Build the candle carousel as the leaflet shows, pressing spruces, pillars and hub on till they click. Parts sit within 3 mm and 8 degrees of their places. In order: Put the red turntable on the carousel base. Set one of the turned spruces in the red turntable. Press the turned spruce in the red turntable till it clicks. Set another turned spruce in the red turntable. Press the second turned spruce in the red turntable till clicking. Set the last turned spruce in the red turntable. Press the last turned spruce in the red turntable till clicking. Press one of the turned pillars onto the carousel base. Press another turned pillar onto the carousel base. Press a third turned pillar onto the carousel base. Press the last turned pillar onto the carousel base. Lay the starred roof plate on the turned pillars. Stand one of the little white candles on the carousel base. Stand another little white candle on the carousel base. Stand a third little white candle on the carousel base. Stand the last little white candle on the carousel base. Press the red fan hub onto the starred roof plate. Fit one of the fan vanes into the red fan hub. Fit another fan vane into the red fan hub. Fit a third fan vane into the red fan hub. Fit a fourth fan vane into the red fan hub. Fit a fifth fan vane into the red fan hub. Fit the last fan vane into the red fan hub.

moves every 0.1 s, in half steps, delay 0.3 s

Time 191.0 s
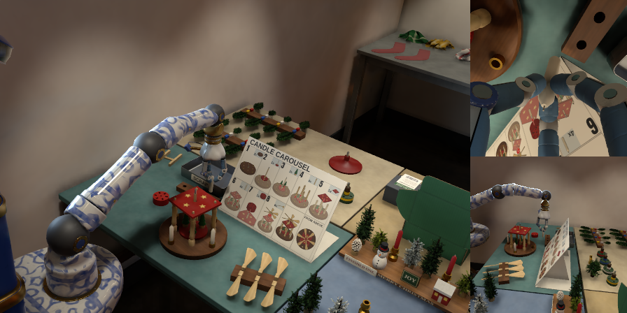C531 R504765648502600492563505578007t500489645i509505645m488507645e457700585

R507498480498534501500
R508496477498536501500
R509498478497536502500
R509500478497536502500t500519489i478486483m523486484
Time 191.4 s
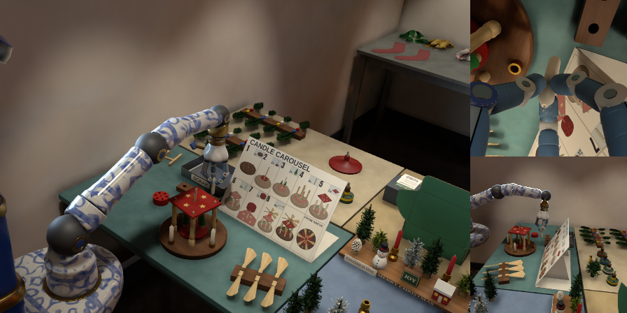C531 R506764644498600491581507558007t500489645i509505645m488507645e458700584

R507500480496534501500
R506498478496534501500
R509500478496536501500
R509500478494536502500
